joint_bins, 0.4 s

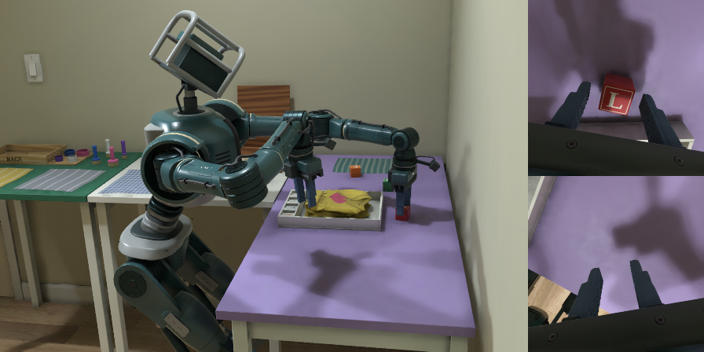R joints 98 46 -78 124 101 -95 35, 365 -132 936, 9 9 -99, 71 -71 -1, 35. L joints 87 16 -87 49 86 -90 18, 614 145 817, 0 1 -100, -27 -96 0, 61. Torso joints 267. Base. Camera 582 -1645 1497, -20 93 -31, 98 20 -5

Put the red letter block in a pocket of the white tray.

128 128 128 128 128 128 128 81 126 128 128 128 127 130 128 142 128 128 128 128
